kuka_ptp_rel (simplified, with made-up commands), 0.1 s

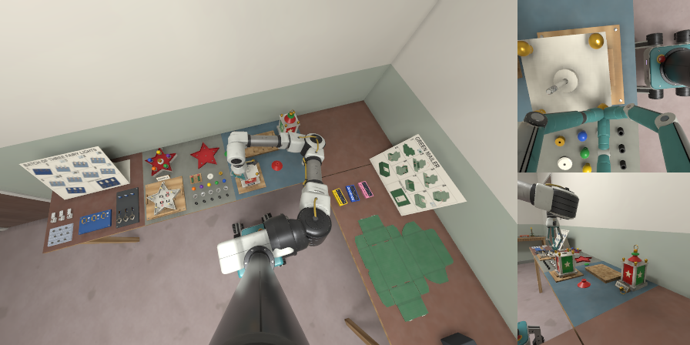R joints 72 30 -77 112 -103 99 114, 392 -19 187, 0 0 -100, -81 58 0, 0, tips 0 -6 199, 6 2 199, -4 2 200. Torso joints 422. Base. Camera 35 -21 1141, 35 -10 -93, -28 -96 0

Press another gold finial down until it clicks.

PTP_REL {A1 0.38, A2 -0.02, A3 0.38, A4 0.09, A5 0.45, A6 0.25, A7 0.04}
